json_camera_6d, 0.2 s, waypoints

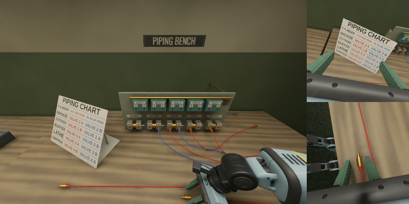R 144 359 396, -51 74 44, 2 -50 87, 34. L -516 38 238, 9 7 99, 99 6 -9, 110. Base. Camera 1402, 0 -87 -49
{"right": {"position": [0.144, 0.359, 0.396], "rotation": [-0.863, -0.446, -0.239, 0.019, -0.501, 0.865], "gripper": 0.034}, "left": {"position": [-0.516, 0.038, 0.238], "rotation": [0.062, -0.996, 0.060, 0.994, 0.057, -0.091], "gripper": 0.110}, "base": [0.000, 0.000, 0.000]}

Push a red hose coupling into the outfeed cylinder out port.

{"right": {"position": [0.144, 0.361, 0.398], "rotation": [-0.863, -0.450, -0.229, 0.029, -0.497, 0.867], "gripper": 0.034}, "left": {"position": [-0.516, 0.038, 0.238], "rotation": [0.062, -0.996, 0.060, 0.994, 0.057, -0.091], "gripper": 0.110}, "base": [0.000, 0.000, 0.000]}
